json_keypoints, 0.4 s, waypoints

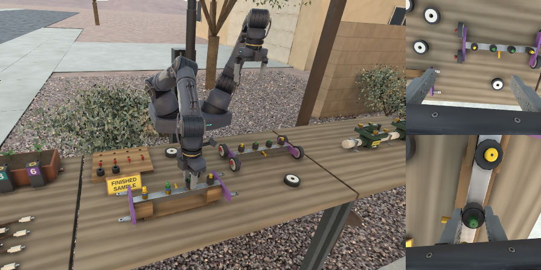R 651 -205 100, 0 0 -100, 95 31 0, 31. L 430 113 408, 0 0 -100, 0 100 0, 110. Base. Camera 1260 -419 641, -82 34 -47, 35 93 6
{"right": {"points": [650.8, -204.6, 220.3, 626.8, -212.4, 100.3, 675.1, -196.7, 100.4]}, "left": {"points": [430.0, 113.4, 527.9, 429.8, 178.3, 407.8, 429.8, 48.3, 407.9]}, "base": [0.0, 0.0, 0.000]}

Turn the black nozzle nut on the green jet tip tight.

{"right": {"points": [651.1, -204.1, 220.4, 641.4, -200.2, 100.4, 660.6, -208.0, 100.4]}, "left": {"points": [429.8, 113.5, 527.9, 429.8, 178.4, 407.8, 429.8, 48.4, 407.9]}}
